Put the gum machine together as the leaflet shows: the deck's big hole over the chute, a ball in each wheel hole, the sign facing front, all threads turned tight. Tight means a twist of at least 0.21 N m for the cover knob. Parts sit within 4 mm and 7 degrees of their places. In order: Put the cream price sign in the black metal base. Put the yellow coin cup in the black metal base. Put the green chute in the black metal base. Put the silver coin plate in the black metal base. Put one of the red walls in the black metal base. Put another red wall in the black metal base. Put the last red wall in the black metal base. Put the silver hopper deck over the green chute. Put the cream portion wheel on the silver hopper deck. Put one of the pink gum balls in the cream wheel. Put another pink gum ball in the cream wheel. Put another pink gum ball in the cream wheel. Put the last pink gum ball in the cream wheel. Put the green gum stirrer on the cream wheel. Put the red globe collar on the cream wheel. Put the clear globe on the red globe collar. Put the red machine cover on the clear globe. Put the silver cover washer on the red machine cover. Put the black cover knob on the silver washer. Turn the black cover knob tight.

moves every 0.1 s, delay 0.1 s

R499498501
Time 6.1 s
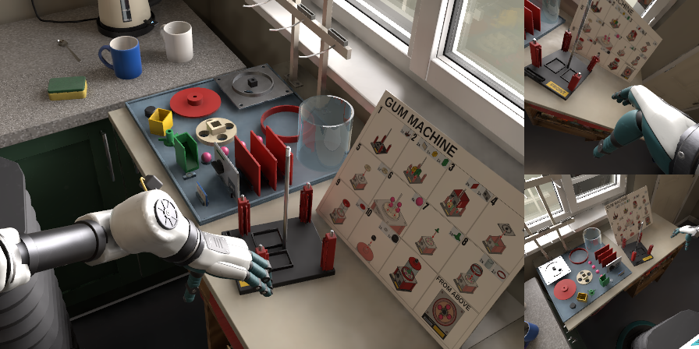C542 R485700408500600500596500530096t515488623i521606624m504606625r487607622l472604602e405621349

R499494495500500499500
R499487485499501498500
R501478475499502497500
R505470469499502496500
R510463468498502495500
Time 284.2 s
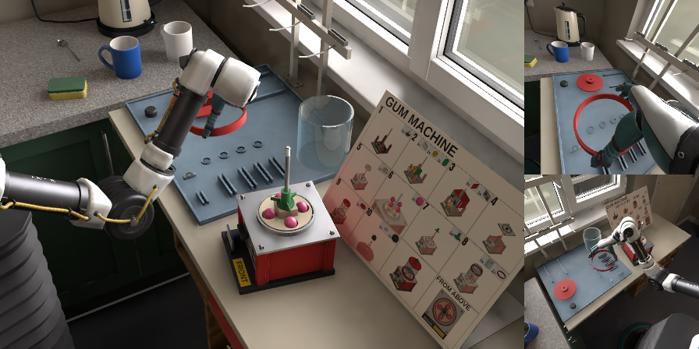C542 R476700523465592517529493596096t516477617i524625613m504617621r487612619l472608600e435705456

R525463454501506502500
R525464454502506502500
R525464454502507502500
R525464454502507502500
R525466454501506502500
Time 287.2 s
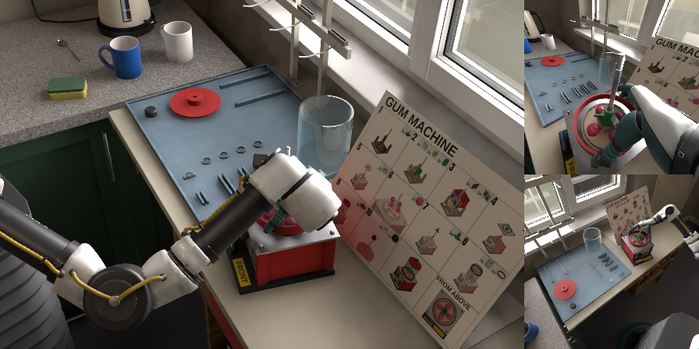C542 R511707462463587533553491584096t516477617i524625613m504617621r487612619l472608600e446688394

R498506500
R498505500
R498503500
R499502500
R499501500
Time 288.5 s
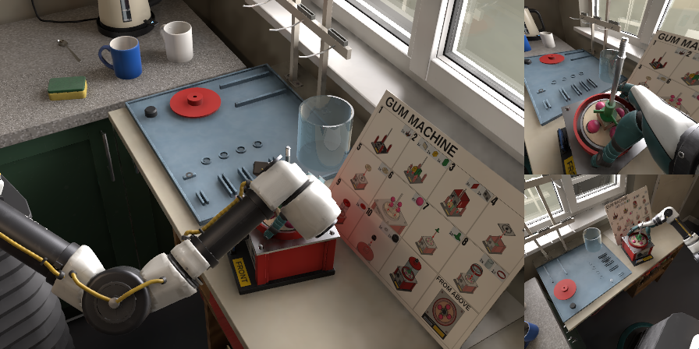C542 R511711462463587533553491584096t516477617i524625613m504617621r487613619l472608600e446690394

Rt500497498i500502499m500503498r500503498l500503498
Rt500494496i500504496m500504496r500503497l500505496
Rt498489490i499507493m500511489r501514489l498515486
Rt499491492i498502496m500509490r501511491
R499498500t500496496i498500499
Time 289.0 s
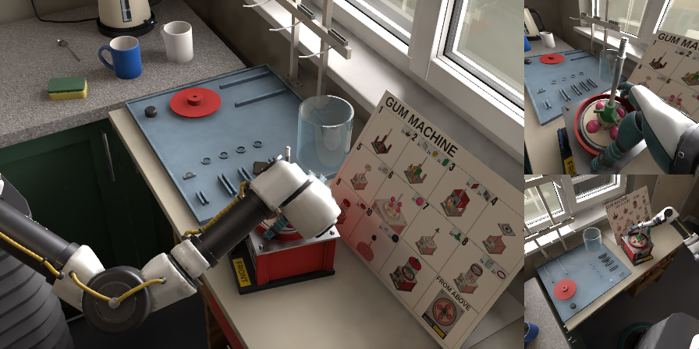C542 R511711462463587533553491584096t516470613i524630609m504623616r487619614l471614595e446690394

Rt501499499i498497501m500501498r500504496
Ri499498501l500501499
hold
hold
R499496500
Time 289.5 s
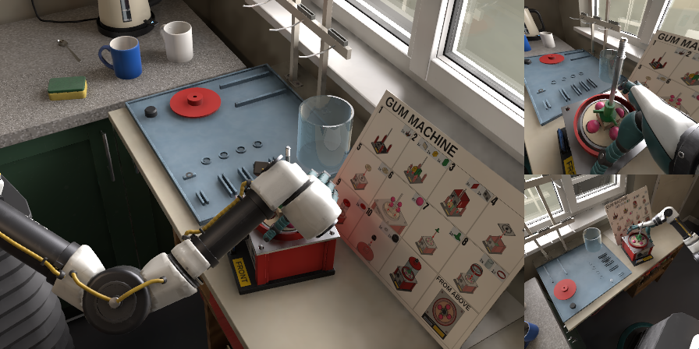C542 R512711462463587533553491584096t515465608i521629608m504629609r488629606l470624585e446690395

R501488497
R505479495
R510467493
R514460496
R519456507
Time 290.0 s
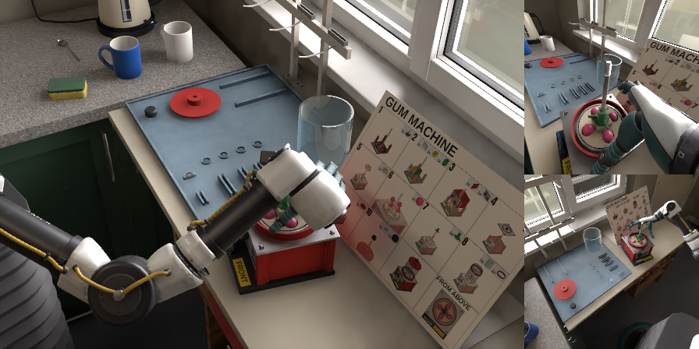C542 R515702459463587533553491584096t515465608i521629608m504629609r488629605l470624585e448687397

R523455522
R522458538499501499500
R518463548500503499500
R514469554501510500500
R512474556502519501500
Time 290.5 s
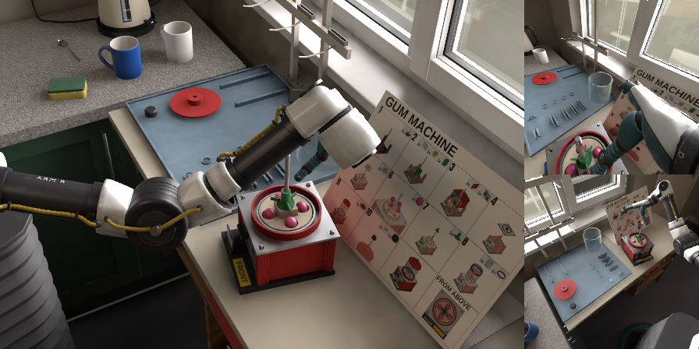C542 R526682475464587534556491582096t515465607i521629608m504629609r488629605l470624585e458675424

R509480558503526501500
R507485559504529500500
R506492562505530500500
R505497564506529499500
R503504564505525499500
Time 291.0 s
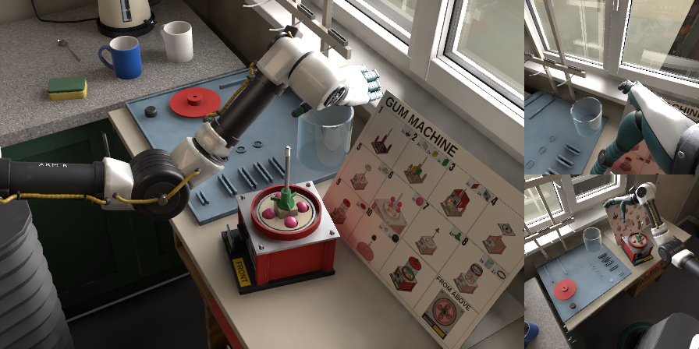C542 R532675505482583552586488549096t515465607i521629608m504629609r488629605l470624585e455678444

R502511562504521499500
R502522556502513499500
R502534551501506499500
R502542537
R500545524
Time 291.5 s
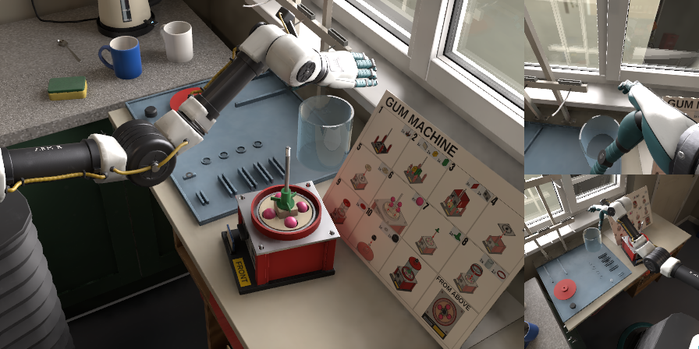C542 R535687535496581558595486526096t515465607i521629608m504629609r488629605l470624585e444679467

R499540511
R498532504
R499517501
R498508500
hold
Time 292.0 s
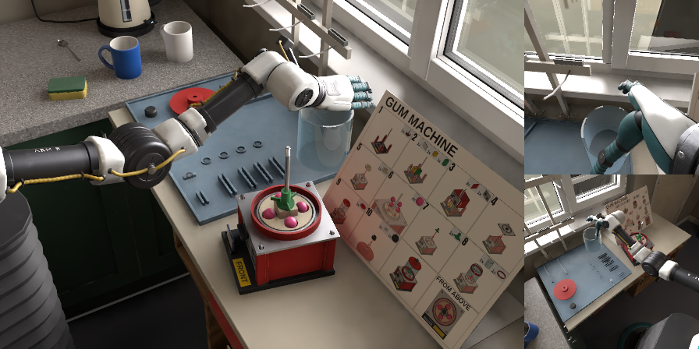C542 R535701538496581558596486526096t515465607i521629608m504629609r488629605l470624585e442682468

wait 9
R498497499
hold
hold
hold
R497506499t500502501r500497503l501498503
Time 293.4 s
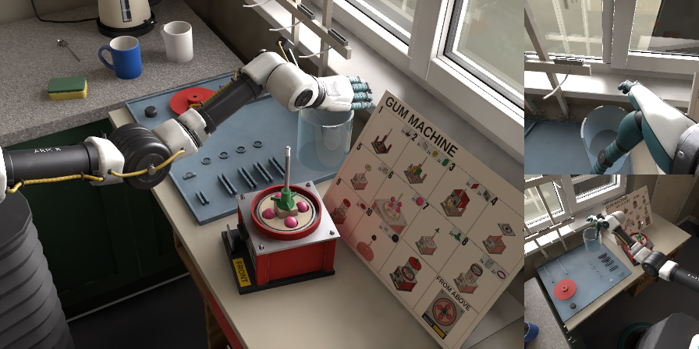C542 R535701538496581558596486526096t515465607i521629608m504629609r488629605l470624585e442683468

R497513499t500506504i500498502m500499501
R498520499t500502501i499500500m500500501
R499521500t500505504i500497502m500499501
R498519500t500509506i500495503m500497501
R497513500t500512507i500494503m500496501
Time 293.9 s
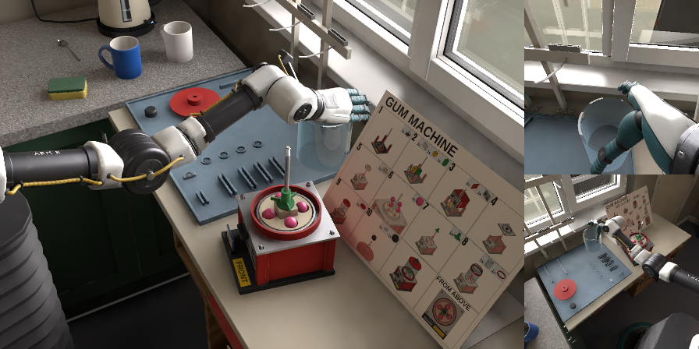C542 R535709537497581559596485526096t517467609i521627609m504628610r488626608l471621588e442685467

R497512500i500495503m500496502r500498502l500499501
R499509502500500500500t498506504i500499501m500499501r500499501l500500499
Rt499499500i500502499m500501500r500497503l501498502
Rt499498499
hold
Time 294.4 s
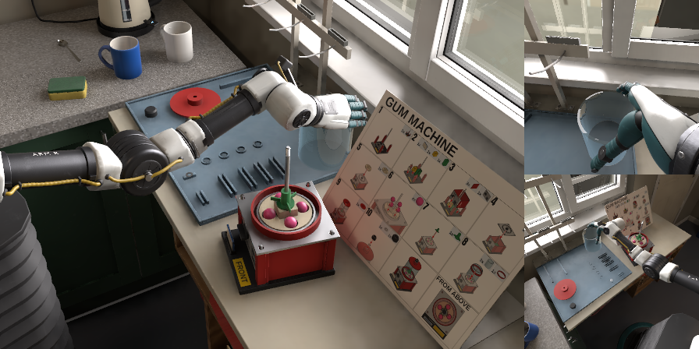C542 R535712537496581558596486526096t516472614i521623611m504625611r488624610l472618591e441686467

Rt499496498i500498503m500497504r500494504l500495505
Ri500498503r500494504
Ri500497503m500496504r500494504l500495505
Ri500495504m500495504r500495503l500495504
Ri500495504m500495504r500495503l500490507
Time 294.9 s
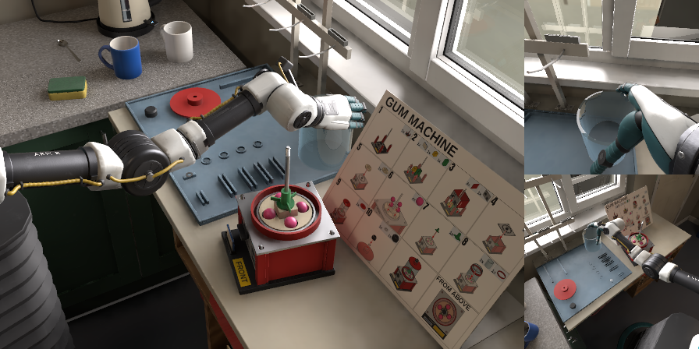C542 R535713537496581558596486526096t515468611i521622614m504622615r488617616l472611597e441686467

Ri500497503m500495504r500495503l500496503
Ri500500499m500494504r500496503l500494504
Ri500500499m500494504r500496503l500496502
Rt500503502i500494503m500498500r500499501l500503498
Rt500508505i500490506m500498500
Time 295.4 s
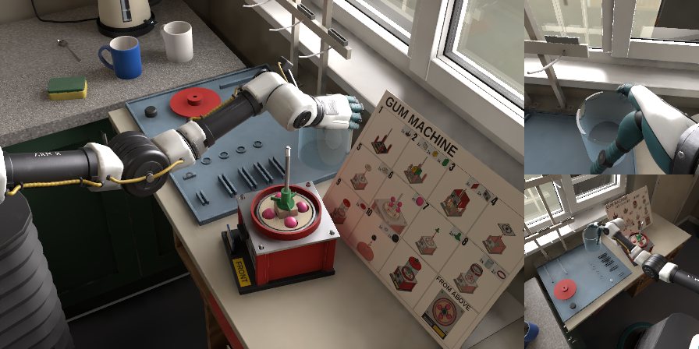C542 R535713537496581559596486526096t515468611i521620615m504616621r488610620l472602603e441686467

Rt500514508i500488506m500496500
Rt500514507i499488505m500495501
Ri499487505m500492502r500499500l500499500
Rt501511504i498485506m500491503r500496502l500497502
Ri498484506m500491503l500497502
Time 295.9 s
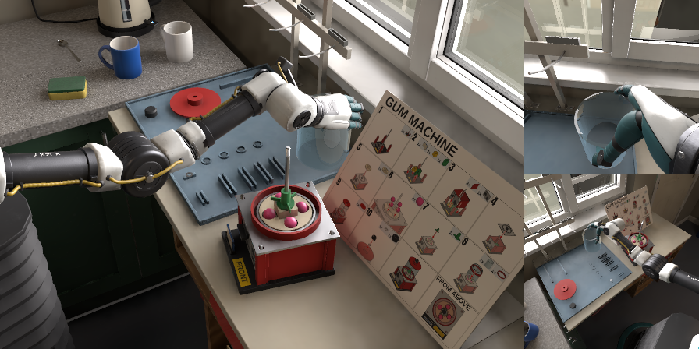C542 R535713537497581559595485526096t515480618i522616618m504613621r488610620l472607600e441686467

Rt500508503i498484506m500491503r500497501
Rl500498501
R498499500
R498495500
R498490500
R498486500t498505501i498483506m501491502
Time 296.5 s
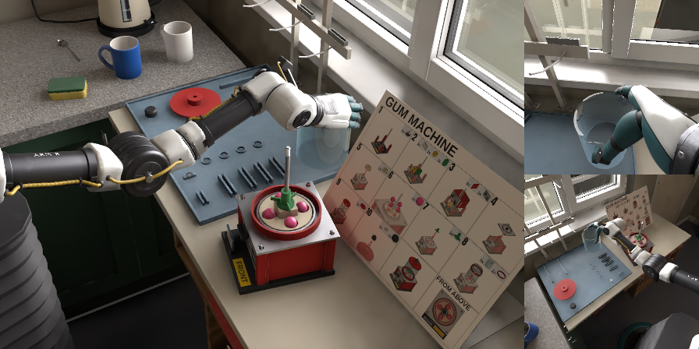C542 R535712537496581558596486526096t516482619i522616619m503612622r488607621l472604602e441686467

R498483500
R498486499
R498490499
hold
hold
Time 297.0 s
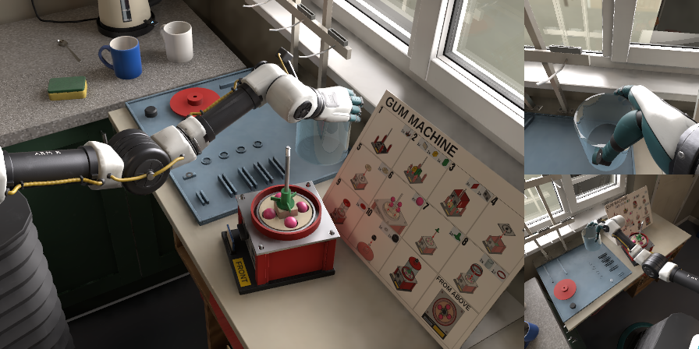C542 R535708537496581558596486526096t515481619i521615619m503611623r488606621l472604602e442685467

Rt498505502m502491502
hold
hold
hold
hold
R497488498
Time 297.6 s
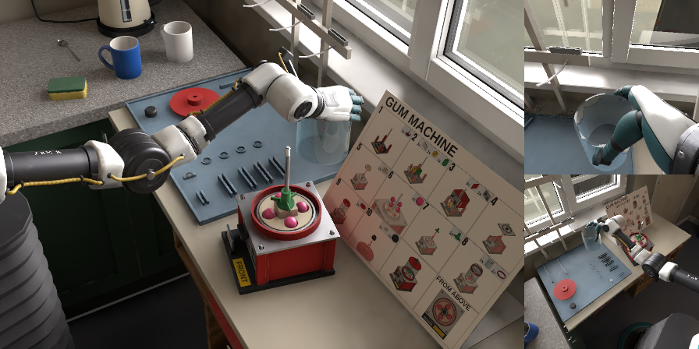C542 R535708537496581558596486526096t515480619i522615619m503611623r488606621l472604602e442685467

R495477496500499500500
R491466490501497499500
R486460482501494499500
R481455473501492499500
R479451468501491499500
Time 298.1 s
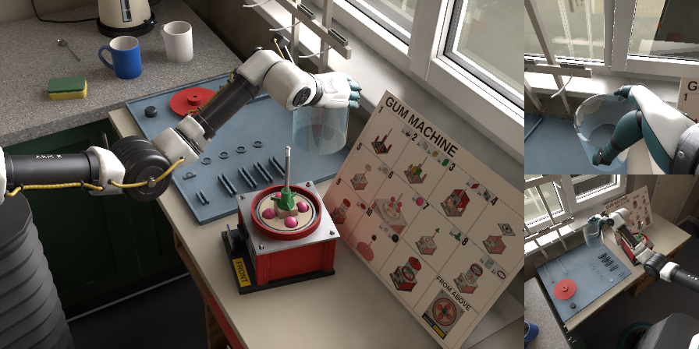C542 R531694532494581559594485531096t514480619i522614620m503611623r488606621l472604602e443687464

R478450464501490499500t500506501i497484505
R478449461501489499500
R479450459501489500500m503490502
R480451457501489500500
R481453455500488500500
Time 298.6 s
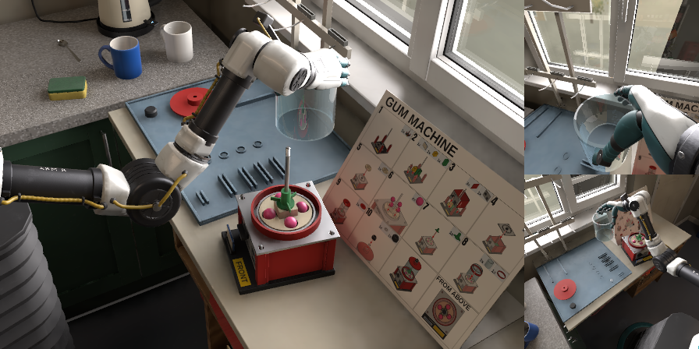C542 R521671514485580559587483546096t515480618i521614620m504610623r488606621l472604602e449688450

R483453454500488500500
R485454452501488500500
R486456450501489501500
R488460447500489501500
R490464445500489501500
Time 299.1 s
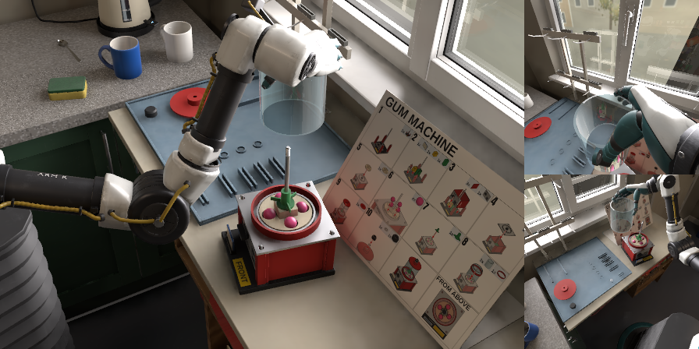C542 R514649490475579555577482561096t515480618i521614620m504610624r488606621l472604602e457677430

R493472441500490501500
R495484440501491501500
R497510453500493501500
R498535470500496500500
R499554487500498500500
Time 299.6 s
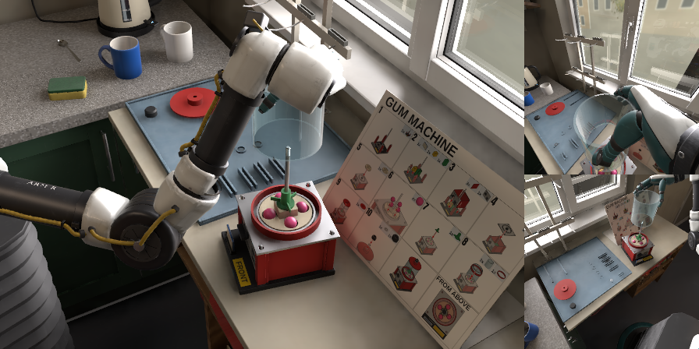C542 R511645463466579551567483572096t515480618i521614620m504610624r488606621l472604602e458667409

R499559496
R498557500
R498550501
R498540500500500500500
R498530500
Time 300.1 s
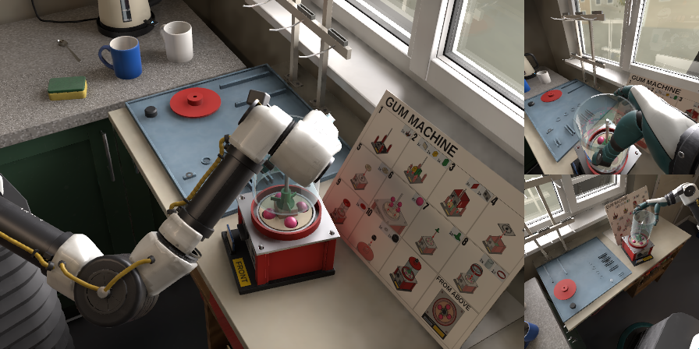C542 R511673461465579550566483573096t515480618i521614620m504610624r488606621l472604602e448675387

R498515500
R498505500i498484505m502491501
hold
hold
hold
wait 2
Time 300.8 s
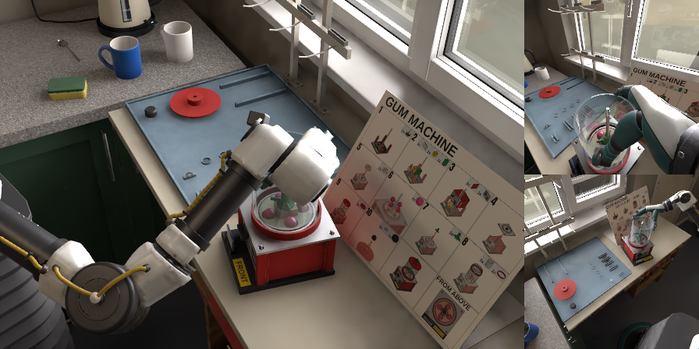C542 R511680461465579550566483573096t515480618i521613620m504610624r488606621l472604602e446675384

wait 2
R502497501499500503500
R505497502498500507500
R506496503498500509500
R505496504497500509500
R504496503497500508500
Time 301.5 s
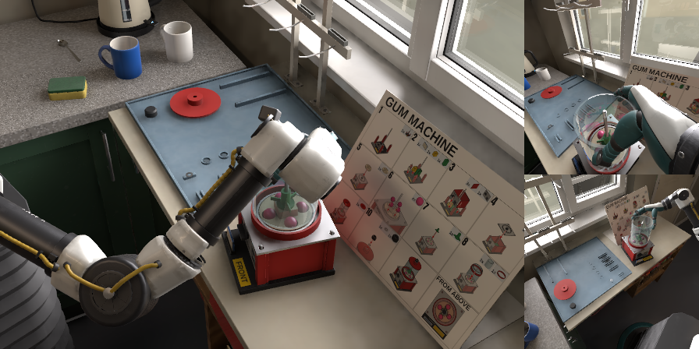C542 R514679461458577549567491573096t515480618i521613620m504610624r488606621l472604602e450679395

R503497502498500506500
R501499501499500503500
R499502500
R498503500
R499502500
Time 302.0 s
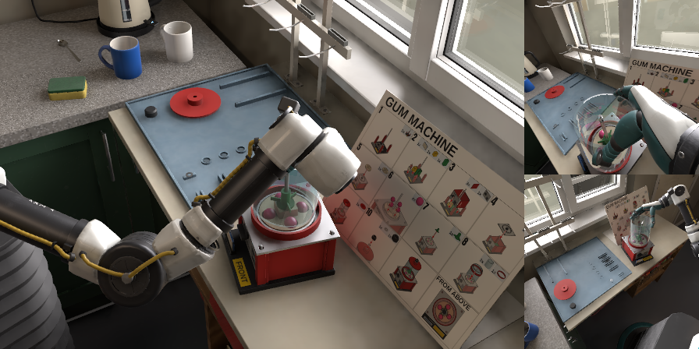C542 R515680462452574547568498573096t515480618i521613620m504610624r488606621l472604602e452680401

R500500501
R501499501
R501499501501500498500
R499499500501500496500
R497500499501500496500
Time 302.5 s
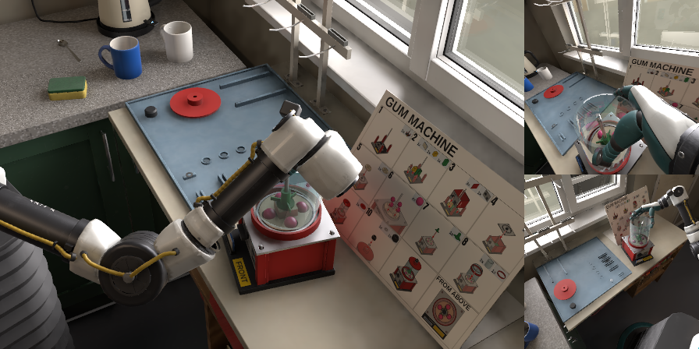C542 R516682463453575547568496574096t515480618i521613620m504610624r488606621l472604602e452680400

R495499498501500495500
R494500499502500495500
R494500499502500495500
R494500499501500496500
R493500498501500496500t498506502i498483505
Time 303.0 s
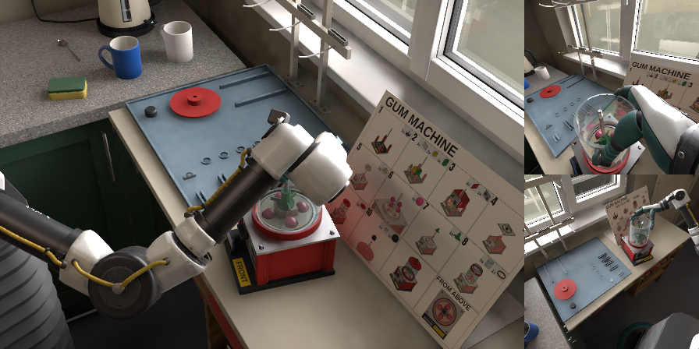C542 R515683462459577549567489573096t515480618i521613620m504610624r488606621l472604602e450680394

R493500498501500495500
R493499498502500495500
R494498499
R495498500
R496498500
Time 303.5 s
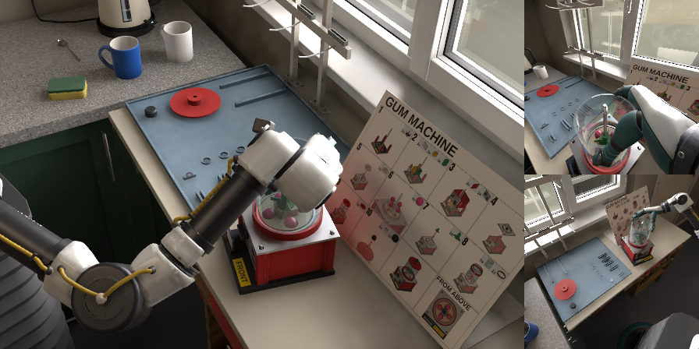C542 R513684462465579550566483573096t515479618i521613620m504610624r488606621l472604602e446678386

R496498499
R496498499
hold
hold
hold
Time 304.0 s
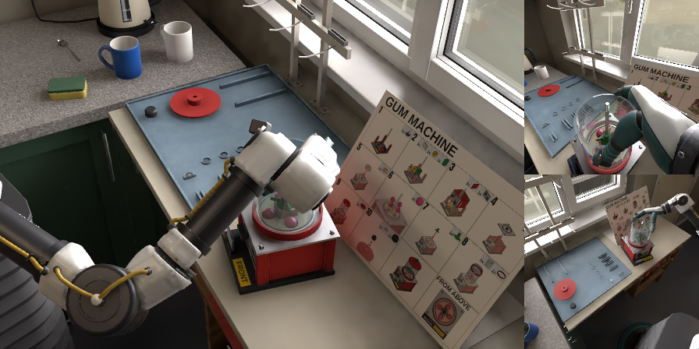C542 R512684461465579551566483573096t514479618i521613620m504610624r488606621l472604602e446677384

R498500500
R498501500t500506502i497483505
R498502500
R499501500
hold
